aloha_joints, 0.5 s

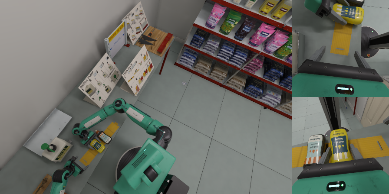R joints 79 4 -100 70 -50 98 -118, 459 68 868, -78 1 -62, -3 100 5, 63. L joints 54 67 -63 126 -89 69 -36, 450 223 903, 2 -47 -88, -100 -3 0, 98. Torso joints 611. Base. Camera 145 34 2143, 18 -41 -90, -80 -59 10
[0.947, 1.170, -1.098, 2.196, -1.551, 1.206, -0.627, 0.89, 1.374, 0.073, -1.739, 1.220, -0.878, 1.706, -2.061, 0.58, 0.611, 0.000, 0.000, 0.000]

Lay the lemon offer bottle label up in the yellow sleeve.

[0.947, 1.170, -1.099, 2.196, -1.551, 1.206, -0.627, 0.89, 1.368, 0.070, -1.742, 1.213, -0.887, 1.702, -2.067, 0.71, 0.611, 0.000, 0.000, 0.000]
